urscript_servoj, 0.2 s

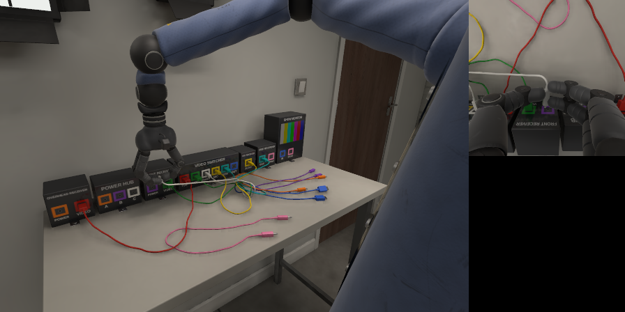R joints 113 14 -117 99 -67 16 88, 774 25 102, 6 -2 -100, 8 100 -1, 2, tips 0 -14 159, 15 10 158, -15 12 160. Torso joints 660. Base. Camera 82 250 423, 77 -55 -33, -58 -81 0
servoj([1.9803, 0.2459, -2.0431, 1.7242, -1.1610, 0.2708, 1.5359])
rq_move(251)
set_thumb([0.000, -0.014, 0.159])
set_index([0.015, 0.010, 0.158])
set_middle([-0.015, 0.012, 0.160])
set_torso([0.660])
set_base([0.000, 0.000, 0.0000])

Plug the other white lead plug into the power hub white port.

servoj([1.9330, 0.1744, -2.0486, 1.6558, -1.1257, 0.2482, 1.4479])
rq_move(255)
set_thumb([0.000, 0.008, 0.143])
set_index([0.015, -0.005, 0.149])
set_middle([-0.015, -0.009, 0.148])
set_base([0.000, 0.000, -0.0003])
